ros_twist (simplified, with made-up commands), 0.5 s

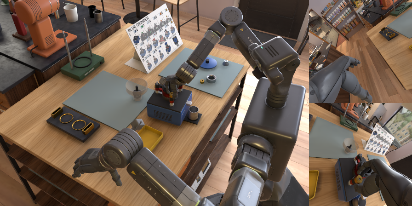R 455 -153 189, 0 0 -100, 75 -67 0, 30, tips 15 24 125, 24 69 125, 7 69 125, -10 40 66, -21 40 59. L 398 489 408, 0 0 -100, -100 0 0, 96, tips 15 12 123, 21 -106 124, 4 -106 125, -13 -107 122, -28 -104 102. Base. Camera 27 858 1142, 34 -65 -68, -90 -44 -2

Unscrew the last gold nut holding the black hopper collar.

right_twist: {linear: {x: 0.000, y: 0.000, z: 0.000}, angular: {x: 0.00, y: 0.00, z: 0.00}}
right_gripper: {position: 0.017}
right_thumb: {thumb_x: 0.000, thumb_y: 0.018, thumb_z: 0.000}
right_index: {index_x: 0.000, index_y: -0.014, index_z: -0.001}
right_middle: {middle_x: 0.000, middle_y: -0.016, middle_z: 0.000}
right_ring: {ring_x: 0.000, ring_y: 0.000, ring_z: 0.000}
right_little: {little_x: 0.000, little_y: 0.000, little_z: 0.000}
left_twist: {linear: {x: 0.000, y: -0.001, z: 0.001}, angular: {x: 0.00, y: 0.00, z: 0.00}}
left_gripper: {position: 0.096}
left_thumb: {thumb_x: 0.000, thumb_y: 0.000, thumb_z: 0.000}
left_index: {index_x: 0.000, index_y: 0.000, index_z: 0.000}
left_middle: {middle_x: 0.000, middle_y: 0.000, middle_z: 0.000}
left_ring: {ring_x: 0.000, ring_y: 0.000, ring_z: 0.000}
left_little: {little_x: 0.000, little_y: 0.000, little_z: 0.000}
cmd_vel: {linear: {x: 0.000, y: 0.000}, angular: {z: 0.000}}
